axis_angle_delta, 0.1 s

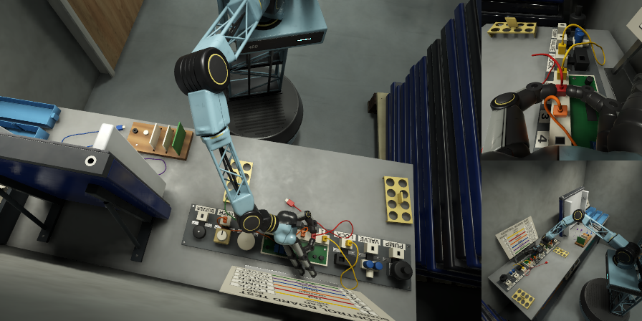R 904 43 62, 31 82 -49, 94 -35 0, 13, tips 0 -20 157, 30 126 156, 0 17 159, -30 126 156. Base. Camera 993 -209 1140, -36 3 -93, 15 99 -3

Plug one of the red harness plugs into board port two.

position: 0.1 0.0 0.2; rotation: 0.98 -0.14 0.14 1.6; gripper: 0.0; thumb: 0.0 1.6 -0.9; index: 0.0 0.0 0.0; middle: 0.0 -2.9 -1.9; ring: 0.0 0.0 0.0
base: 0.0 0.0 0.0
